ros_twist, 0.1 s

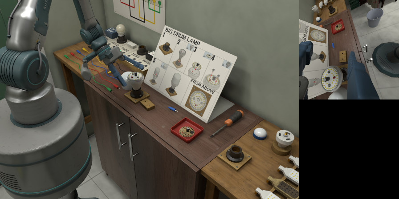R 395 -131 143, -12 -66 -75, -59 65 -48, 87. Base. Camera -466 -731 863, 69 39 -62, 46 -88 -4

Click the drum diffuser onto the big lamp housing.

twist: {linear: {x: 0.064, y: 0.128, z: -0.033}, angular: {x: -0.14, y: 0.59, z: 1.21}}
gripper: {position: 0.087}
cmd_vel: {linear: {x: 0.000, y: 0.000}, angular: {z: 0.00}}
